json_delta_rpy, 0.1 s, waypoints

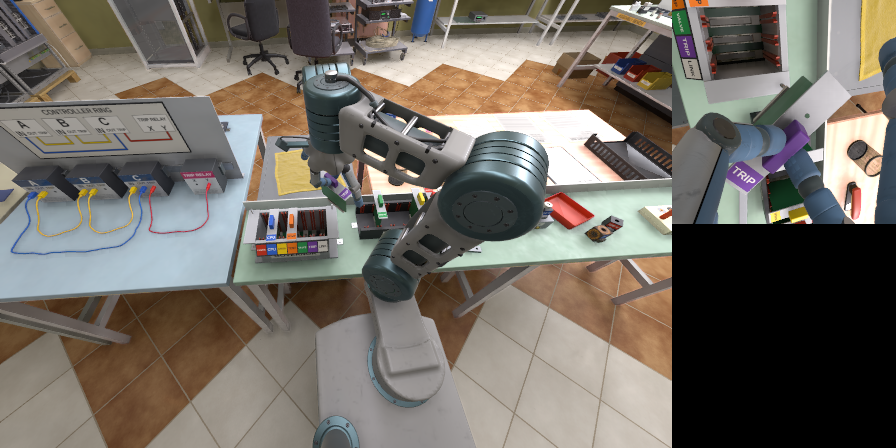R 469 121 316, 29 -3 -96, 61 -76 21, 5, tips 0 -11 156, 98 0 156, 0 13 156, -98 0 155. Base. Camera 13 155 738, 59 -6 -81, -10 -99 0

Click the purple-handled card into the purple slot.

{"arm": {"position": {"x": -13.5, "y": 46.6, "z": -0.4}, "rotation": {"roll": 7.8, "pitch": 1.8, "yaw": -27.5}, "grip": 0.00, "thumb": {"thumb_x": 0.0, "thumb_y": 27.0, "thumb_z": -19.0}, "index": {"index_x": -0.4, "index_y": 0.0, "index_z": 0.2}, "middle": {"middle_x": 0.0, "middle_y": -40.5, "middle_z": -34.7}, "ring": {"ring_x": 0.4, "ring_y": 0.0, "ring_z": 0.2}}}
